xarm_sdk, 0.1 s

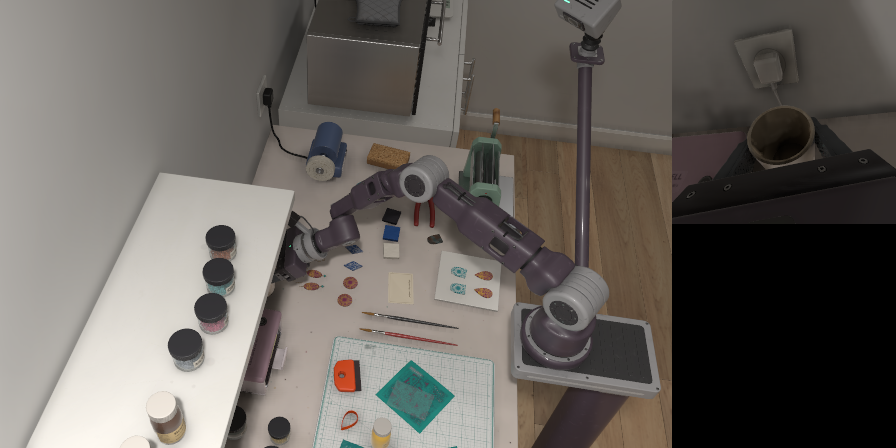R 745 -154 95, 82 12 -55, 15 -99 0, 73. Camera 428 709 1304, 9 -65 -76, -99 -16 2
arm.set_servo_cartesian([744.9, -154.2, 94.8, -179.9, -56.4, 8.4])
arm.set_gripper_position(567)

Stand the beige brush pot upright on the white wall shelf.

arm.set_servo_cartesian([745.4, -156.1, 119.8, -180.1, -56.9, 7.1])
arm.set_gripper_position(489)
